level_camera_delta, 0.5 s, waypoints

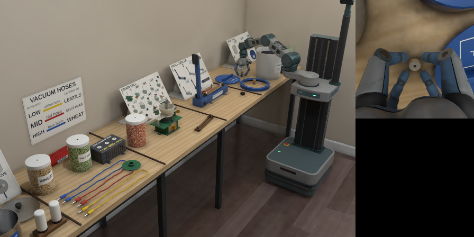R 569 1253 3385, 0 100 0, -99 0 16, 45, tips 0 -32 158, 32 0 158, 0 32 158, -32 0 158. Base. Camera 1280, -1 45 89, 100 1 0

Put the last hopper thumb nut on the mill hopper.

R500508500500500500493t500506500i494500500m500495500r505500500 B500500500
